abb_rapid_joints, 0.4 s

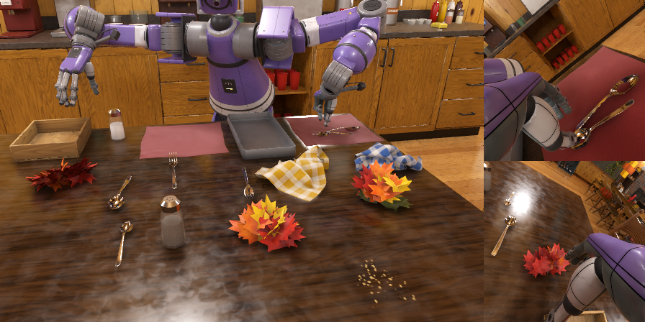R joints 131 79 -79 123 74 -77 46, 497 -297 950, 0 0 -100, 100 0 0, 96, tips 15 -12 123, 21 106 124, 4 106 125, -13 107 122. L joints 83 116 -77 139 112 -93 -141, 124 372 812, -10 -4 -99, 94 33 -10, 30, tips 15 -25 125, 24 -69 125, 6 -69 125, -10 -40 66. Torso joints 293. Base. Camera 1397 418 1258, -87 -24 -44, -26 97 0
T_ROB_R: MoveAbsJ [131.0,78.6,-79.5,123.2,73.9,-76.9,45.9], vmax, fine, tool0;
T_ROB_R: g_MoveTo 96.0;
T_ROB_R: Set_thumb [14.9,-12.0,123.1];
T_ROB_R: Set_index [21.1,105.6,124.2];
T_ROB_R: Set_middle [3.9,106.3,125.3];
T_ROB_R: Set_ring [-12.6,106.7,121.6];
T_ROB_L: MoveAbsJ [83.5,116.1,-76.8,138.5,112.1,-93.3,-141.4], vmax, fine, tool0;
T_ROB_L: g_MoveTo 29.5;
T_ROB_L: Set_thumb [14.8,-24.7,124.6];
T_ROB_L: Set_index [24.2,-69.0,124.9];
T_ROB_L: Set_middle [6.2,-69.4,125.3];
T_ROB_L: Set_ring [-10.0,-40.5,65.6];
Set_torso [292.9];
Set_base [0.0,0.0,0.0];

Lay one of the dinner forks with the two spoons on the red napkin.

T_ROB_L: MoveAbsJ [85.0,115.4,-69.5,137.0,118.2,-99.7,-139.6], vmax, fine, tool0;
T_ROB_L: Set_thumb [15.0,-24.4,125.2];
T_ROB_L: Set_middle [6.5,-69.3,124.8];
T_ROB_L: Set_ring [-10.0,-40.5,65.7];
Set_base [-0.3,0.0,0.0];
